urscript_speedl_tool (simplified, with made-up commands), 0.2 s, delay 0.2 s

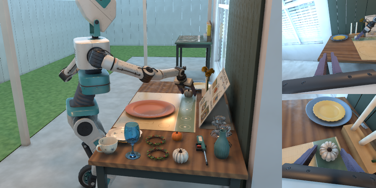R 342 649 2003, 36 78 51, 82 0 -58, 92. L -187 500 2366, 96 27 4, 4 0 -100, 16. Base. Camera 679, -1 31 95, 100 3 0

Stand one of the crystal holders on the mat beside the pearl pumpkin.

right: speedl(in_tool([0.000, -0.002, -0.077, 0.00, 0.00, 0.00]), a=5)
right: rq_move(71)
left: speedl(in_tool([0.000, 0.000, 0.000, 0.00, 0.00, 0.00]), a=5)
left: rq_move(224)
set_base([0.000, 0.000, 0.00])
